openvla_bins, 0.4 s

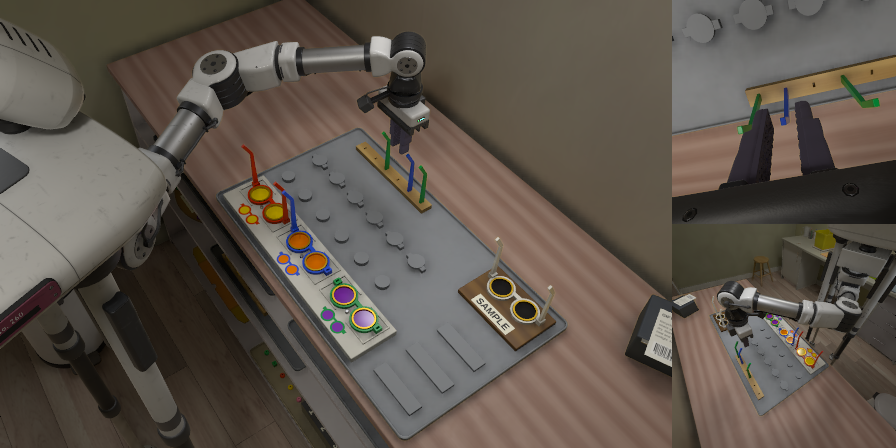R 135 -169 1394, 1 65 76, -56 -63 54, 20. Base. Camera 1134, -1 -65 -76

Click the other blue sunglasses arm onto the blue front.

149 128 142 128 128 128 45 128 128 128
